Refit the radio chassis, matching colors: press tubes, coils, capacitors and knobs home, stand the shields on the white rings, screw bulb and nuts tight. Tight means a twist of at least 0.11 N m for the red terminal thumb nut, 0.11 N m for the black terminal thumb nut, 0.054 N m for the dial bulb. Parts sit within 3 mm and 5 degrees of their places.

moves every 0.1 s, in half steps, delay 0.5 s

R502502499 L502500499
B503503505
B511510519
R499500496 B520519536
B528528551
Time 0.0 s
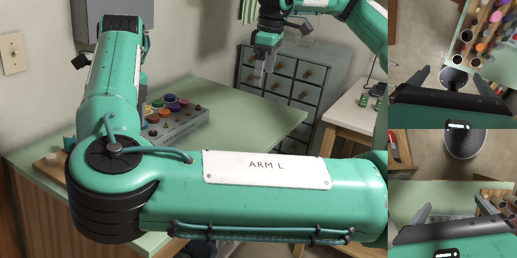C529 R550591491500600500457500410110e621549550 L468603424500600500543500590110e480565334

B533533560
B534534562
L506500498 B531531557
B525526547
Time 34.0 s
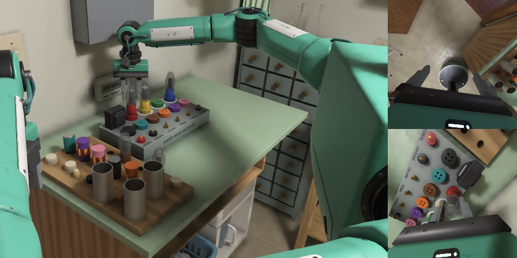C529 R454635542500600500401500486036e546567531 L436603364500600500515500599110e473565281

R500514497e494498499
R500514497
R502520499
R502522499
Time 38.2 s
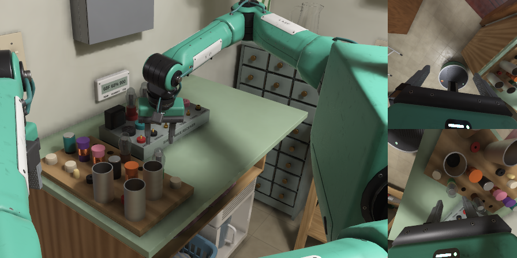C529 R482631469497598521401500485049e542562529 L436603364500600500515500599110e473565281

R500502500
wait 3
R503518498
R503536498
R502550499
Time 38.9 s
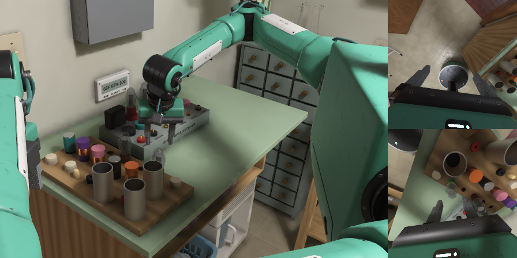C529 R482632470497598520401500485049e542562530 L436603364500600500515500599110e473565281

R502554499
R504550499e492512496
R503540498
R502530499
R502522499
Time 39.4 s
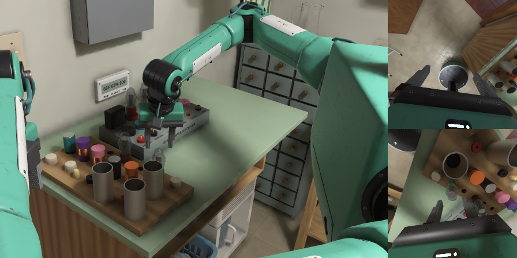C529 R482636469497598520401500485049e541564529 L436603364500600500515500599110e473565281

hold
hold
hold
R503500500500500500460
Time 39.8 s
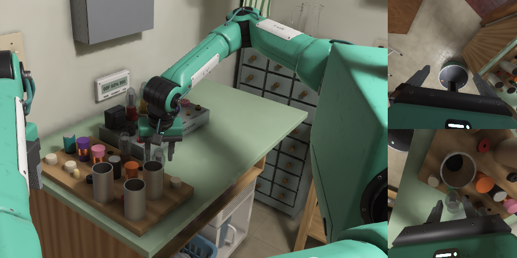C529 R482646469497598521401500485049e540567529 L436603364500600500515500599110e473566281

R503502500500500500460
R502502499500500500461
hold
hold
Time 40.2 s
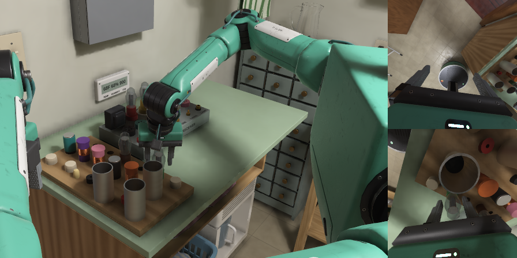C529 R482649469497598521401500485049e539568528 L436603364500600500515500599110e473566281

hold
R502478499
R501452502
R500428513
R500416526
R497422554
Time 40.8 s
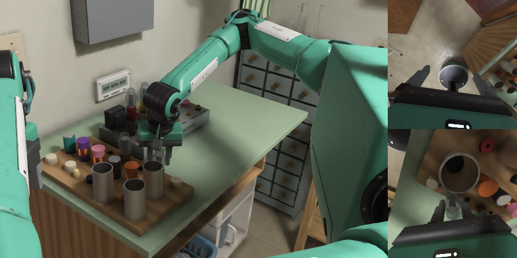C529 R482649470497598521401500485036e539568528 L436603364500600500515500599110e473566281

R497438579e559478522
R495454596e564484523
R493464603
R494472605
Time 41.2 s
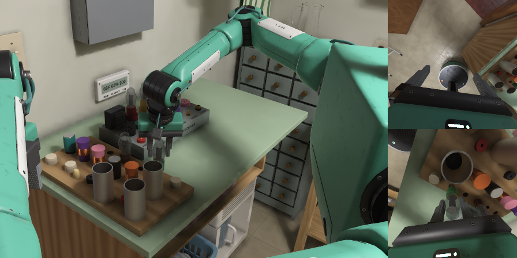C529 R482639471497598520401500485036e542565530 L436603364500600500515500599110e473566281

R493472603
R494472605
R494474605
R494474605
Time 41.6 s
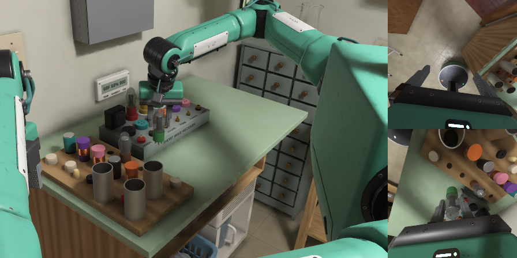C529 R481625486497598520401500485036e554560534 L436602364500600500515500599110e473565281

R492472606e517494502
R494472605e511490501
R493472603
R493474603
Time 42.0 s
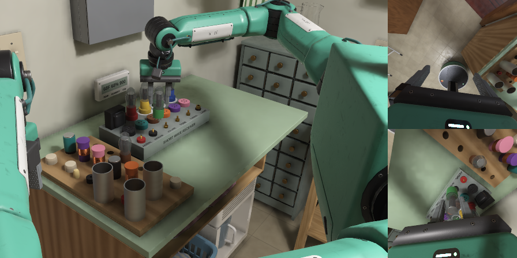C529 R479619509497598520401500485036e566562537 L436603364500600500515500599110e473565281

R493476603
R494480605
R493490603
R493522590
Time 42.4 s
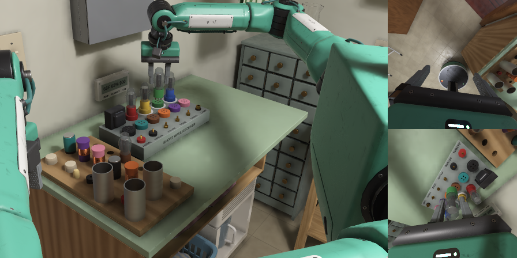C529 R477612533497598520401500485036e571561538 L436603364500600500515500599110e473565281

R495554571
R497578538
R500586510e492510499
R502580496e490510500
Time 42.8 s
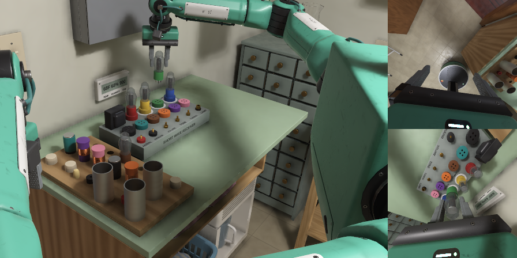C529 R475607556497598519401500485036e570561538 L436603364500600500515500599110e473565281

R502562496
R503546498
R503530498
R502516496
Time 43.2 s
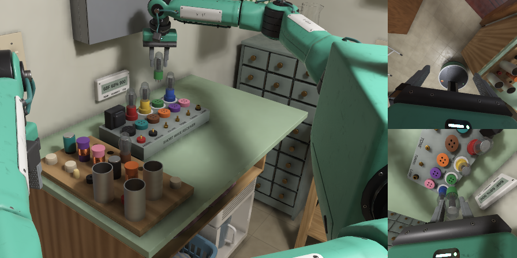C529 R474617572497598520401500485036e566563538 L436603364500600500515500599110e473565281

hold
hold
hold
R502498499
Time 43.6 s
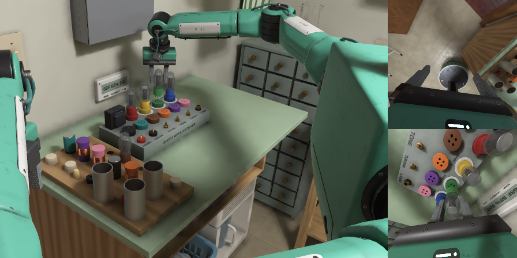C529 R474631572497598520401500485036e566565538 L436603364500600500515500599110e473565281

hold
R500498497
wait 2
R503498498
hold
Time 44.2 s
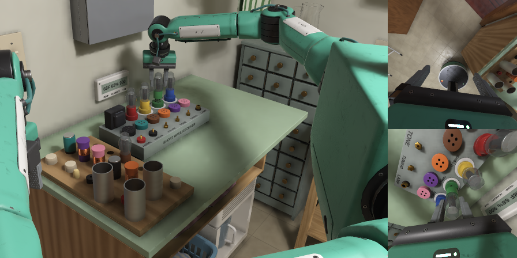C529 R474633571497598520401500485036e566566538 L436603364500600500515500599110e473565281

R502500499
R503504500
R503508500
R502510499
R502510499
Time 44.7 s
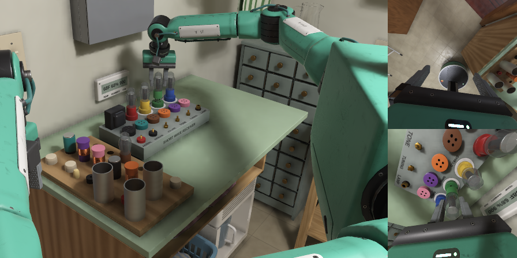C529 R474633571497598520401500485036e565566538 L436603364500600500515500599110e473565281

R503506498
R502504499502498499500
hold
R502500499500500500500
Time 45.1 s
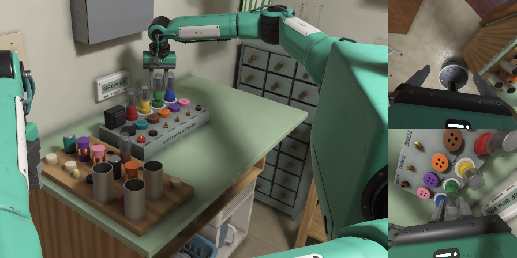C529 R474634572497598520401500485036e565566538 L436603364500600500515500599110e473565281

hold
hold
R502506499
R502512499
